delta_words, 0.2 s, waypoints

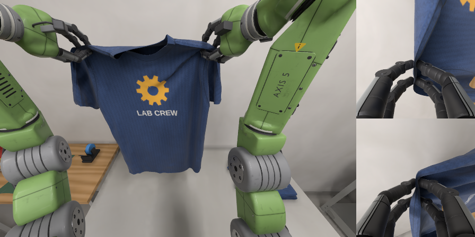R 94 22 437, -33 31 89, 0 95 -32, 0, tips 19 -3 147, 18 11 147, -18 5 147, -18 -6 145. L -291 24 435, 17 31 94, 1 95 -32, 0, tips 19 6 148, 18 -9 148, -18 -9 149, -18 6 147. Base. Head 0 32. Camera 823, 0 53 85, 100 0 0

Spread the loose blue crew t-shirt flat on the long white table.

R right 0t500532476i500455467m500456464r500541469 L right 0t500465475i500547463m500548462r500455465 B500500500
